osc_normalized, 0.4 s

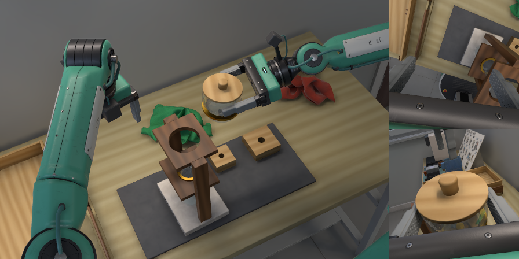R 607 4 354, 32 93 -19, 94 -33 0, 86. L 673 243 356, 0 0 -100, 0 -100 0, 110. Camera 20 429 1179, 52 -31 -79, -58 -81 -6

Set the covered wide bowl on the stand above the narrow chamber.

[-0.030, 0.502, 0.096, 0.038, -0.012, -0.005, -0.44, -0.001, 0.005, 0.000, 0.000, 0.000, 0.000, -1.00]
